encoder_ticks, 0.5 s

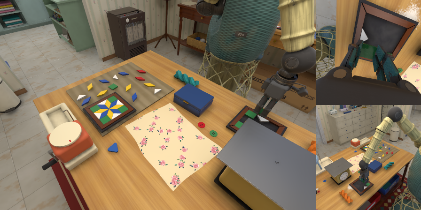R joints 139 -15 35 108 -23 -33 -12, 592 160 90, -1 -1 -100, 92 -39 0, 38. Torso joints 604. Base. Camera 1185 -67 577, -64 -29 -71, -40 92 -1
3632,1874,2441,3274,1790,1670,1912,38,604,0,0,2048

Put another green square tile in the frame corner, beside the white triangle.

3523,1867,2501,3180,1636,1621,2068,33,604,0,0,2048
